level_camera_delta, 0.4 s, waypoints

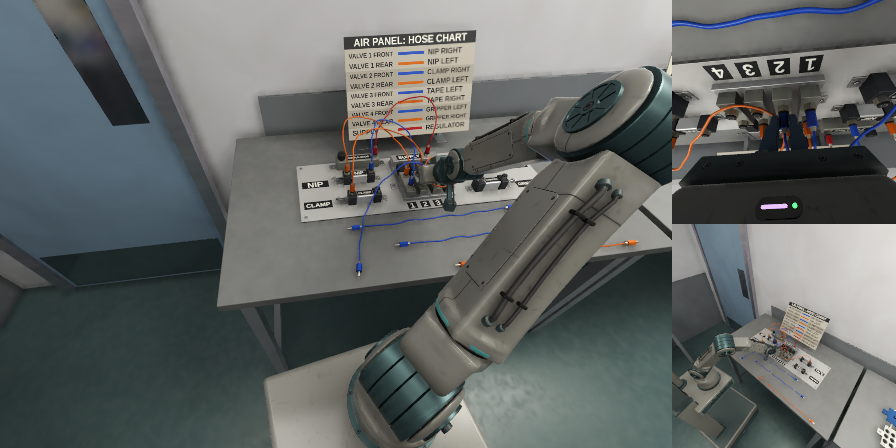R 264 585 661, -9 76 64, -99 1 -14, 13. Base. Camera 656, 0 77 64, 100 0 0

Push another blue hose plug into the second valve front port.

R499498499500500500516 B500500500
